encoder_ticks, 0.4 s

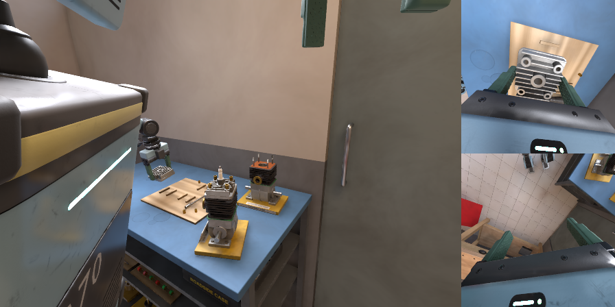R joints 143 19 -77 85 -53 115 -102, 357 -75 534, 0 0 -100, 0 100 0, 110. L joints 90 140 -98 108 94 -60 -77, 47 697 132, 10 11 -99, 68 71 15, 84. Torso joints 485. Base. Camera 236 -255 489, 12 95 -30, 99 -14 -4
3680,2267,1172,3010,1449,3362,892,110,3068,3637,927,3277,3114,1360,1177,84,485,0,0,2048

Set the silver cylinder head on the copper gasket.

3681,2267,1173,3010,1449,3362,892,110,2997,3543,1122,3314,3155,1234,1344,75,485,0,0,2048
